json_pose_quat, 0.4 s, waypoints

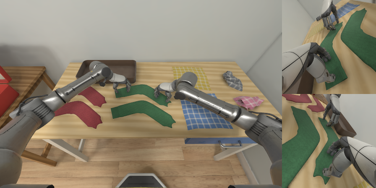R 612 -136 847, 0 0 -100, 61 79 0, 54, tips 13 15 134, 25 86 136, 6 86 135, -11 87 131. L 677 129 845, 0 0 -100, -29 96 0, 54, tips 13 -16 134, 25 -86 136, 6 -86 135, -11 -87 131. Base. Head 0 50. Camera 133 0 1467, 64 0 -77, 0 -100 0
{"right": {"position": [0.612, -0.136, 0.847], "rotation": [0.000, 0.322, 0.947, 0.000], "gripper": 0.054, "thumb": [0.013, 0.015, 0.134], "index": [0.025, 0.086, 0.136], "middle": [0.006, 0.086, 0.135], "ring": [-0.011, 0.087, 0.131]}, "left": {"position": [0.677, 0.129, 0.845], "rotation": [0.002, 0.145, -0.989, 0.001], "gripper": 0.054, "thumb": [0.013, -0.016, 0.134], "index": [0.025, -0.086, 0.136], "middle": [0.006, -0.086, 0.135], "ring": [-0.011, -0.087, 0.131]}, "base": [0.000, 0.000, 0.000], "head": [0.002, 0.874]}

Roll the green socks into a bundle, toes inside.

{"right": {"position": [0.612, -0.135, 0.841], "gripper": 0.055, "thumb": [0.013, 0.016, 0.134], "index": [0.025, 0.086, 0.135]}, "left": {"position": [0.677, 0.129, 0.837]}, "base": [0.000, 0.000, -0.001]}
